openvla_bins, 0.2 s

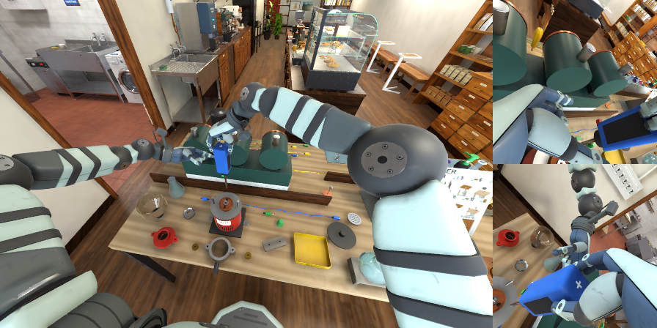R -78 -44 534, -1 70 71, -97 -18 17, 35, tips 13 15 104, 20 63 105, 6 64 105, -8 32 49. L -145 -14 600, 91 40 -10, -23 29 -93, 61, tips 13 11 103, 13 -89 104, 5 -37 64, -8 -33 55. Base. Head 10 45. Camera 1563, 0 -70 -71

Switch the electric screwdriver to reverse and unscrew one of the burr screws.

128 128 128 128 128 128 65 128 128 128 128 128 128 128 128 128 128 128 128 133 130 128 128 128 128 172 128 124 129 127 132 129 128 128 128 128 128 128 128 128 128 128 128
